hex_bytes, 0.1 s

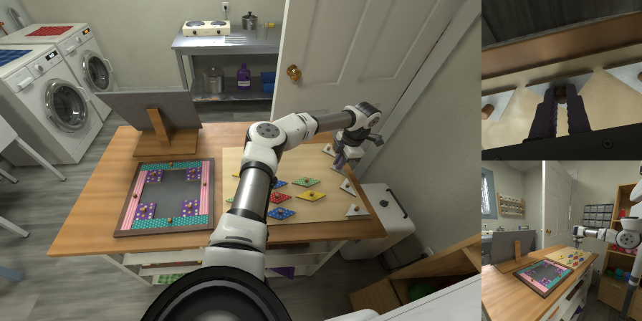R 374 577 508, 0 100 0, 6 0 -100, 11. Base. Camera 1428, 0 74 68, 100 0 0

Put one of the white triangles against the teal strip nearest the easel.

8008007C1800800800FF7800800800
